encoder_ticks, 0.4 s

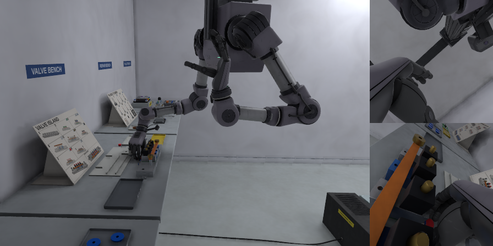R joints -5 18 88 52 -66 -67, 382 -294 16, 0 0 -100, 54 84 0, 27, tips 15 26 124, 22 68 126, 5 68 125, -11 40 66, -27 37 59. L joints -40 11 137 7 69 5, 244 277 573, 76 -17 62, 61 -13 -78, 96, tips 15 12 123, 26 -105 124, 5 -106 125, -16 -106 122, -40 -102 103. Torso joints 668. Base. Camera 519 1078 545, -27 -93 -24, -96 27 1
1987,2247,3055,2636,1301,1282,27,15,26,124,22,68,126,5,68,125,-11,40,66,-27,37,59,1592,2178,3612,2132,2831,2100,96,15,12,123,26,-105,124,5,-106,125,-16,-106,122,-40,-102,103,668,0,0,2048

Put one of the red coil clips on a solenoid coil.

1986,2247,3056,2635,1301,1282,18,15,31,124,21,62,126,5,63,125,-11,40,66,-27,37,59,1592,2177,3612,2132,2831,2100,96,15,12,123,26,-105,124,5,-106,125,-16,-106,122,-40,-102,103,668,0,0,2048
